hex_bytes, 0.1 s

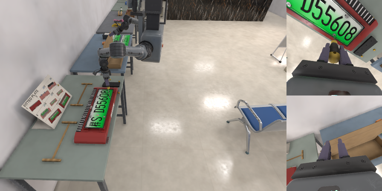R -366 694 1864, -82 53 23, 27 0 96, 26. L -314 860 1158, 0 100 0, -37 0 93, 31. Base. Camera 1100, 1 66 76, 100 -1 0

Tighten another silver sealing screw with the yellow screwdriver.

800800800800800800B997FD806800801809980C4B800800800
